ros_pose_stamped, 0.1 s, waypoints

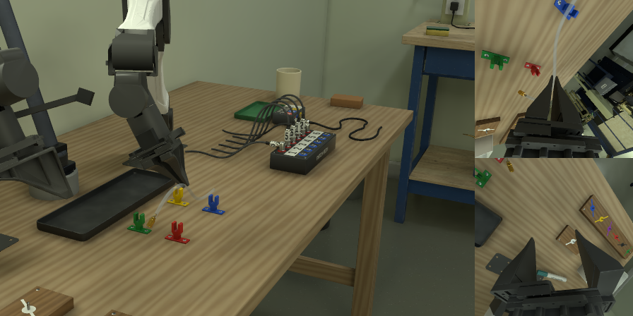R 251 -269 153, 41 5 -91, 75 -59 30, 75. L 325 -31 98, 49 4 -87, 81 36 47, 5. Camera 871 -985 536, -40 85 -34, 90 43 3
right_pose: {position: {x: 0.2512, y: -0.2689, z: 0.1525}, orientation: {x: 0.870, y: 0.447, z: 0.197, w: 0.074}}
right_gripper: {position: 0.0750}
left_pose: {position: {x: 0.3254, y: -0.0313, z: 0.0980}, orientation: {x: 0.543, y: 0.800, z: 0.159, w: 0.199}}
left_gripper: {position: 0.0048}

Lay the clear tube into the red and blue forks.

right_pose: {position: {x: 0.2511, y: -0.2690, z: 0.1526}, orientation: {x: 0.870, y: 0.447, z: 0.197, w: 0.074}}
left_pose: {position: {x: 0.3302, y: -0.0271, z: 0.0977}, orientation: {x: 0.583, y: 0.766, z: 0.194, w: 0.189}}
left_gripper: {position: 0.0030}
